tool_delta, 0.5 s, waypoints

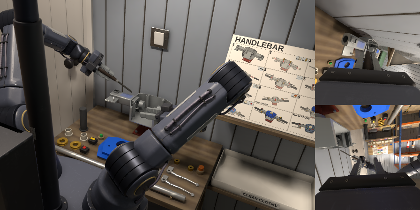R 10 625 1013, -84 23 49, -50 -2 -86, 36. L -168 590 1252, 81 58 1, 58 -81 1, 21. Base. Camera 850, 4 50 86, 100 -9 0

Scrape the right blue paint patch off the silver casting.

R500500500 L503449469500499500479
